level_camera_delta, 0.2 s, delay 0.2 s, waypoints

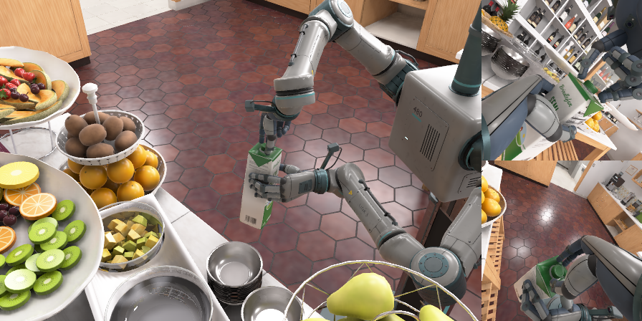R 65 634 863, -11 99 -9, -9 8 99, 36, tips 15 22 122, 24 73 123, 6 73 123, -8 31 78, -18 32 70. L 54 713 853, -86 6 51, 52 15 84, 61, tips 14 -10 123, 21 -88 123, 4 -85 123, -13 -85 119, -28 -92 103. Camera 833, 0 62 78, 100 0 0

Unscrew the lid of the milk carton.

R501500500499500501499t500500500i500500500m500500500r500500500l500500500 L501498500500499500485t505462490i501510501m501511498r501504500l500500500
